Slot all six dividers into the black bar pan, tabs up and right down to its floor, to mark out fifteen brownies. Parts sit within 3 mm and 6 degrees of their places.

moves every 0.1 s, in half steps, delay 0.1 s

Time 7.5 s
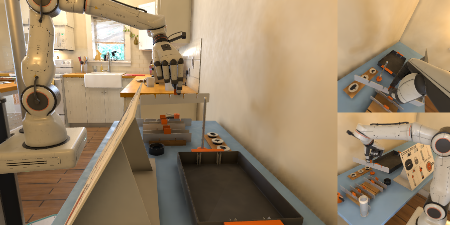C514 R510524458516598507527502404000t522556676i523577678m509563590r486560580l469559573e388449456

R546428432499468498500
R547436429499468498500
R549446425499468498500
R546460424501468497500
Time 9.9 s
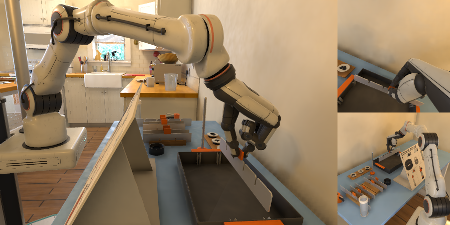C514 R547551372499598518600502497000t522556676i523577678m509564589r486561579l469559572e430475415

hold
hold
hold
R496498505
hold
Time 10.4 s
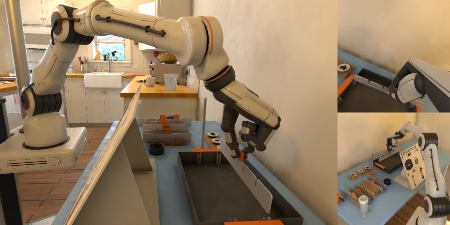C514 R547551372499598518600501497000t522556676i523577678m509564589r486561579l469559572e430475415

hold
hold
R498494504496500498500
R498496511491498494500
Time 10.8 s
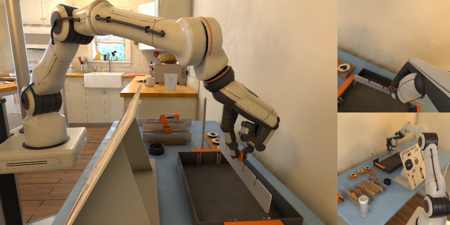C514 R547552373499598518600501497000t522556676i523577678m509564589r486561579l469559572e430475416

R496498512490498492500
R497504507
R498508501497500499500
R498510501
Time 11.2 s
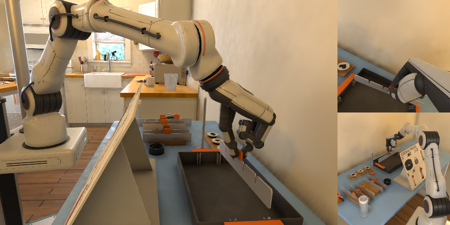C514 R547552374503599512600497498000t522556676i523577678m509564589r486561579l469559572e427471418

R497508502
R496506505
R497506507
R497506507
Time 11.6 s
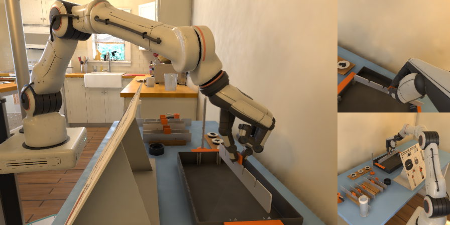C514 R547555374502599512600498498000t522556676i523577678m509564589r486561579l469559572e428472418

R497508502
R498508501
R498508501502500499500
R497508499504500499500
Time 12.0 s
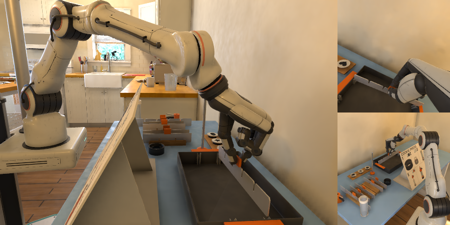C514 R547557375502599512600498498000t522556676i523577678m509564589r486561579l469559572e428472418

R496508498
R499508498504500499500
R499506498
R497508499
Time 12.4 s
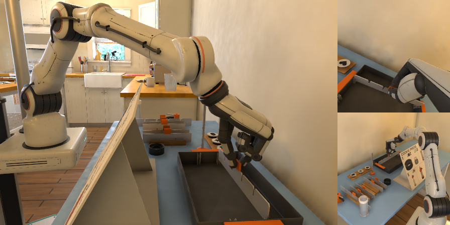C514 R547559374502599515600498498000t522556676i523577678m509564589r486561579l469559572e429473417

R497508502
R497508502503500501500
R498508501
R498508501
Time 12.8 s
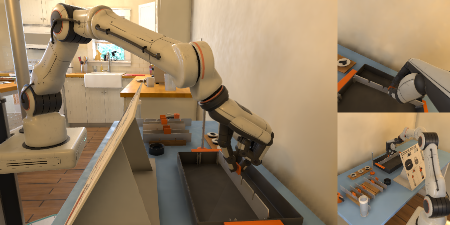C514 R547562374502599516600498498000t522556676i523577678m509564589r486561579l469559572e430474416

R498508501
R498508501
R497508499
R496504501
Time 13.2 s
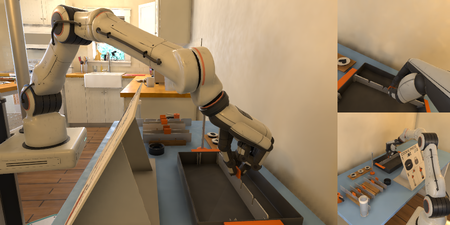C514 R547564374502599517600498498000t522556676i523577678m509564589r486561579l469559572e430475415

R497500502
hold
R498500501
hold
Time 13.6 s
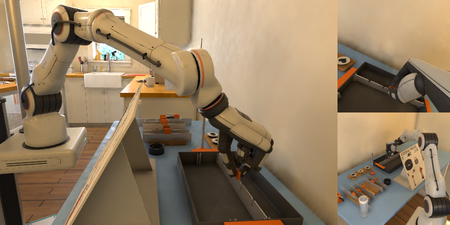C514 R547565374502599517600498498000t522556676i523577678m509564589r486561579l469559572e430475415

Rt501510497i502490497
Rt500501500i500499500
R497498502t500499500i500501500
Rt500498500i500501500
R498496501i500502499
R498486501502498499500t500498500i499503500
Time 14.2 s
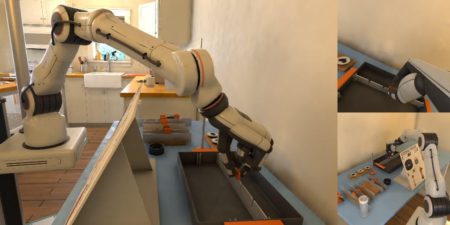C514 R547565374502599517600498498000t521554677i523579678m509564589r486561579l469559572e430475415

R498468504502496499500t500493500i499507500m500500503r500498503l501498503
R493446507499494498500t500494500m500498510r500497509l501497508
R484432523498490497500i499504500m500499507r500499507l500499506
R468424545497484495500m500499510r500499504l500499503
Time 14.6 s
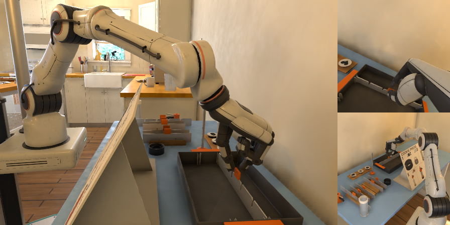C514 R546559375502599517600497501004t521548677i522585678m509563593r486558583l470557576e429474416

R454430568496478498500m499499507r500500503l500500502
R447442580494474499500m499499507
R446454588494472499500m500500503r500500503l501500502
R444458589494470499500m500500502r500500503l501500502
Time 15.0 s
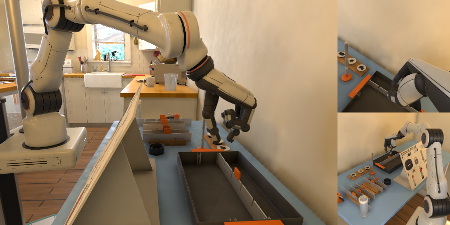C514 R538545387504599513599494516005t521547677i522586678m509561603r486558589l469556580e419463424

R443460592496468498500r500500503l501500502
R444464594496466498500r500500503l500500503
R447470595496466498500r500499502
R448474596495464496500l500499502
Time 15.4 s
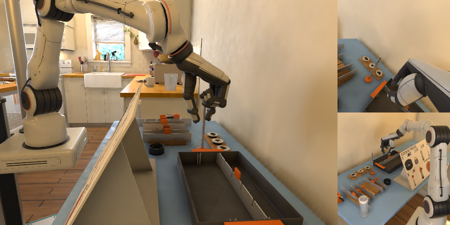C514 R525536407504600509592493539005t521547677i522586678m509561605r486558593l470556583e407455435

R449478598495464496500
R452484601496466498500
R454490602496466498500
R457496602496464498500
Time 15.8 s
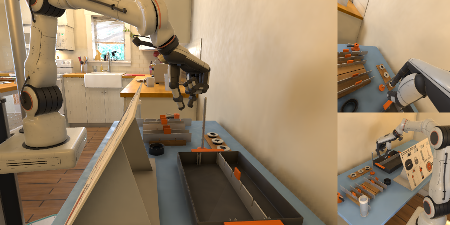C514 R515532428507600504579492561005t521547677i522586678m509561605r486557594l469555585e396450443

R462502602496464498500
R464510605495464496500i501499500l501500500
R465516604495466496500
R469520606498466497500
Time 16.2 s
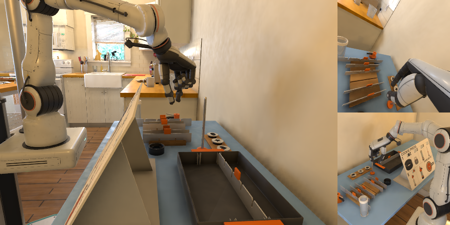C514 R506532450510600501559493580005t521547677i522586678m509561605r486557594l470555585e389449449

R471524605498464497500i499500500
R474530606495464496500
R477534604495466496500
R479536602497468495500
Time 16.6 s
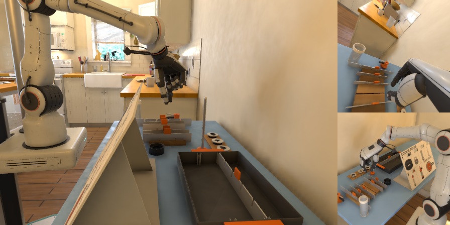C514 R500538473513599499536496593005t521547677i522586678m509561605r486557594l470555585e386448451

R479540602497468495500
R480542601497468495500
R482542593498470497500
R487542575499476496500
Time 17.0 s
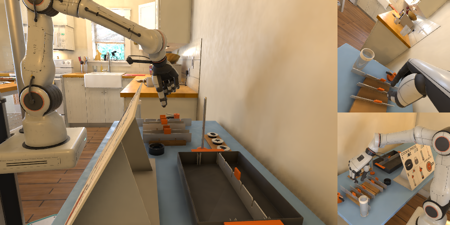C514 R496546495517598498512500599005t521547677i522586678m509561605r486557594l470555585e389449453

R491540552501484497500
R494538523
R497528507502498499500
R500512500
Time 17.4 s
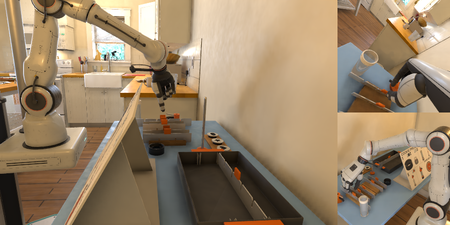C514 R494555507519598498500502600005t521547677i522586678m509561605r486557594l470555585e394449456

hold
hold
hold
hold
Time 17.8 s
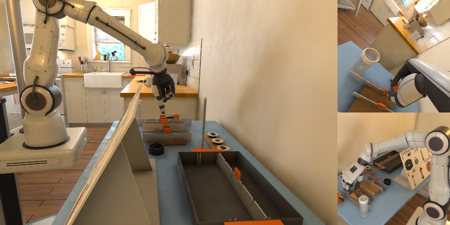C514 R494557507519598499500501600005t521547677i522586678m509561605r486557594l470555585e395450456

R499500498
R499500496
hold
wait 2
R497512495t500505500i501495500
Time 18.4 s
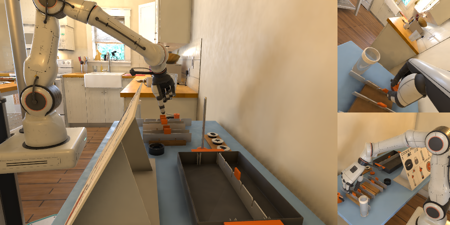C514 R494557507519598499500501600005t521547677i522586678m509561605r486557594l470555585e395450456

R495528492
R494534494t500505500i501495500
R496530498t500505500i500495500
R499520498t500504500i500495500
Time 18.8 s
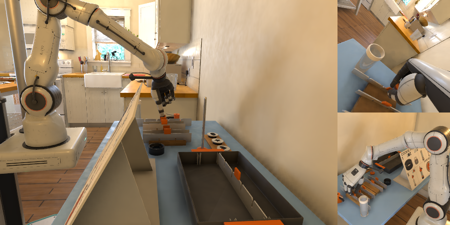C514 R493563506519598499500501600000t521552677i523581678m509561605r486557594l470555585e397450456

R499508498t500505500i500495500
Rt500504498i501496498l500500499
Rt501511496i502489496m500500496r500501497l500501497
Rt502517494i503483493r500500496l501500496
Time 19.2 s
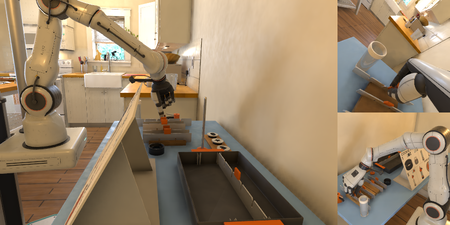C514 R493565506519598499500501600000t521555677i523578679m509561605r486557594l470555584e398450456

Rt502518494i503482493m500500495r500500496l501501496
Ri503482493m500500495r500500496l501501496
Rr500500496l501501496
Rm500500496r500500496
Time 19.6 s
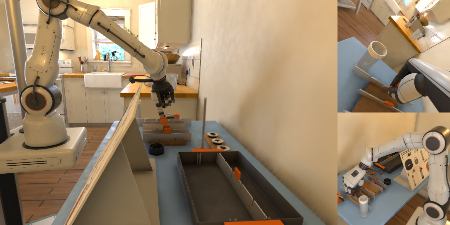C514 R493565506519598499500501600000t521556676i523577678m509562599r486557588l470557579e398450456

R499488498501500502500m500500496r499501496l500501497
R499474498m500500496r499501496l500501497
R499454498500498500500m500500496r499501496l500501497
R499438496m500500496r500501497l500501497
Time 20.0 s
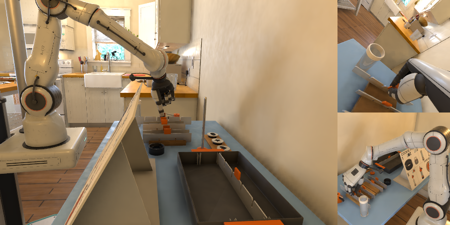C514 R493561506519598499499501600000t521556676i523577678m509562594r486558583l470558575e397450456

R498420482500500500500
R496410464500502500500m500501497r500502498l500501498
R495408446500506500500
R495416434501508502500
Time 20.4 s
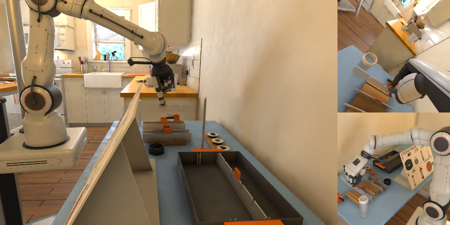C514 R493544501520598499500501600000t521556676i523577678m509563590r486559580l469559572e390449454

R495422427499508503500m500501499r499502499
R497428423497510502500
R497430418497512502500
R498432417498512501500
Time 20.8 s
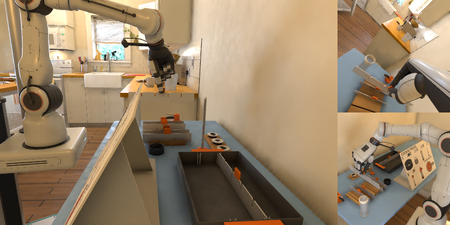C514 R492527485520598499507500600000t521556676i523577678m509564589r485561579l469559572e382448452

R499434415498514501500
R501438413499518503500
R502442412497520502500
R504446409497522502500
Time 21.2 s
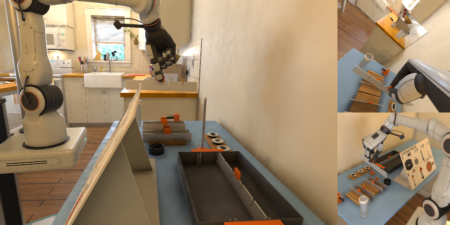C514 R492513467519598497518499598000t521556676i523577678m509564589r485561579l469559572e378448452

R510454405498524501500
R513464403498526501500
R518474400498530501500
R521484400498532501500
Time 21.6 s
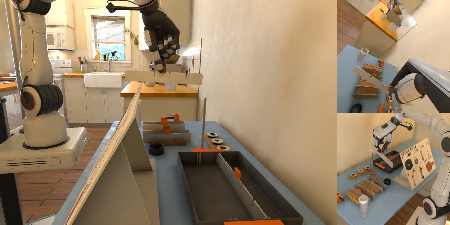C514 R495503446518598494536500593000t521556676i523577678m509564589r485561579l469559572e379448452

R525498403498532501500
R528510408497532499500
R531520413497532499500
R532528417497534499500
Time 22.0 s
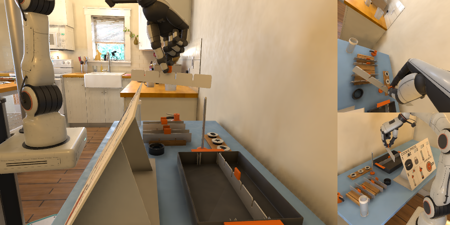C514 R500503425515598490558500582000t521556676i523577678m509564589r485561579l469559572e385448449

R532536421497534499500
R534540428497534499500
R536546431497534499500
R535550434496534498500
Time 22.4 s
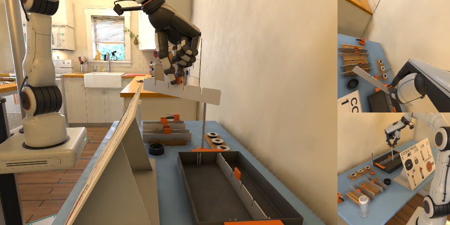C514 R508511408510599487576501564000t521556676i523577678m509564589r485561579l469559572e390449445

R535554436496536498500
R534556439496536498500
R537558440496534498500
R536558443498532497500
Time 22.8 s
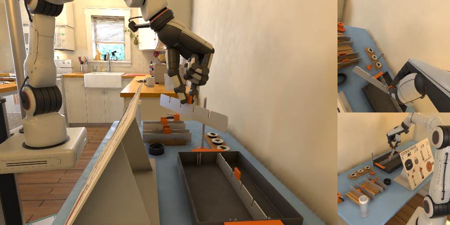C514 R515523394506599484591502542000t521556676i523577678m509564589r485561579l469559572e396451441

R536560445498532497500
R536560445498532497500
R535560448498530497500
R533560452498528497500
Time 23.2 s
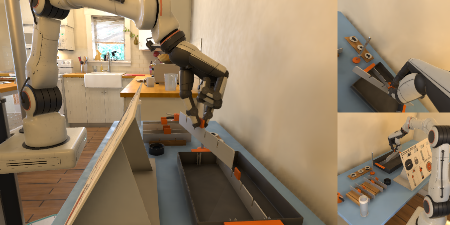C514 R524536382502599484598501519000t521556676i523577678m509564589r485561579l469559572e404454436

R529558460496524498500
R522552469496520498500
R514542481496516498500
R506532491497514499500
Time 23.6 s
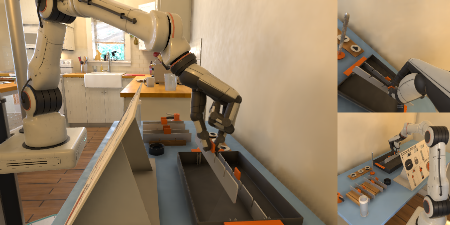C514 R529548374499599483600501502000t521556676i523577678m509564589r485561579l469559572e412457431

R502516499
R498504501
hold
R498498501499500498500
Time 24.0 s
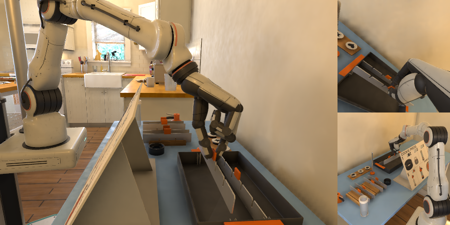C514 R530552373498598483600501497000t521556676i523577678m509564589r485561579l469559572e413458431

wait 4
R497498502
hold
R497496502
hold
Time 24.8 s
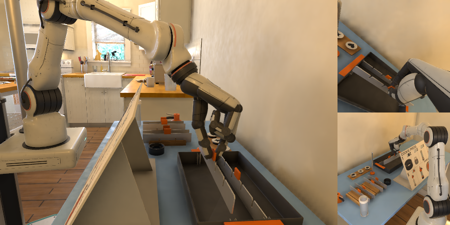C514 R530552373499598482600501497000t521556676i523577678m509564589r485561579l469559572e413458431

hold
hold
R499498503494500499500
R502500506487498494500
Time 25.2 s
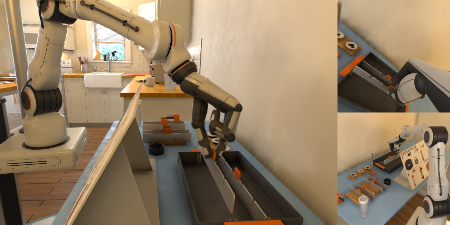C514 R530552373499598482600501497000t521556676i523577678m509564589r485561579l469559572e413458431

R503504508486498493500
R499508506
R498508501
R497508499
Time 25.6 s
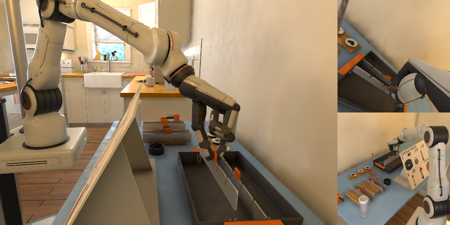C514 R531553373502597475600497498000t521556676i523577678m509564589r485561579l469559572e411457433

R497510499
R498508504
R497508507
R497508507
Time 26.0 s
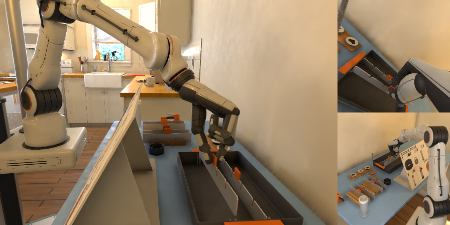C514 R531556374502597475600497498000t521556676i523577678m509564589r485561579l469559572e412457433

R498508504
R498508501
R498508501502500499500
R498510501
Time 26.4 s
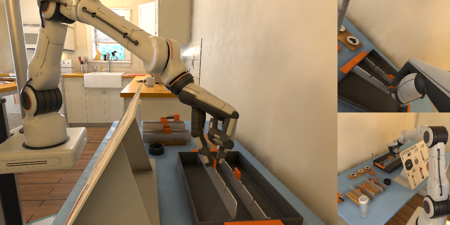C514 R530558374502597475600497498000t521556676i523577678m509564589r485561579l469559572e412457433

R497510499504500499500
R499508498506500501500
R500508500
R498508501502500499500
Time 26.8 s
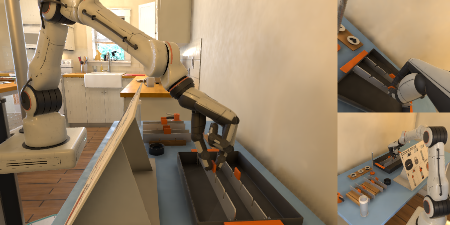C514 R531561373502597478600498498000t521556676i523577678m509564589r485561579l469559572e414458431

R498508501
R498510501
R498510501
R498510501502500499500
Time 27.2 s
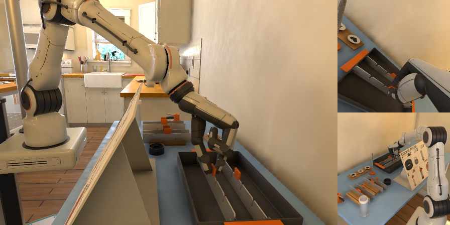C514 R531563373502598478600497498000t521556676i523577678m509564589r485561579l469559572e414459431

R498510501
R498510501
R500510500501500502500
R500508500t503518493
